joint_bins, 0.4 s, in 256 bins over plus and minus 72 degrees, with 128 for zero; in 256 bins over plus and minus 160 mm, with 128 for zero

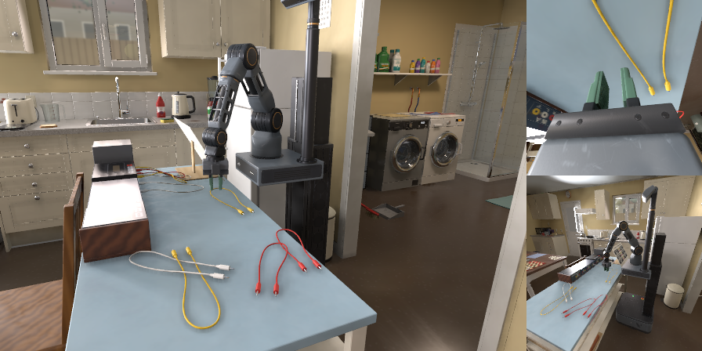R joints -34 28 127 3 23 -47, 358 202 73, 2 4 -100, -98 21 -1, 22. Torso joints 527. Base. Camera 658 1391 472, -37 -89 -28, -92 38 1

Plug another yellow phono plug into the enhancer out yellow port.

97 130 123 124 133 137 60 128 128 128 128
